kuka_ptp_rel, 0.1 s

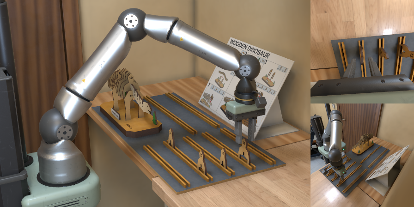R joints -4 38 -43 87 27 66 47, 554 -232 97, 0 0 -100, -100 1 0, 34. Torso joints 514. Base. Camera -283 -1441 750, 38 86 -34, 91 -42 -3

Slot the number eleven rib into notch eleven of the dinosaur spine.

PTP_REL {A1 -0.02, A2 0.02, A3 -0.02, A4 -0.04, A5 0.00, A6 0.03, A7 0.11}
GRIP(18.0)
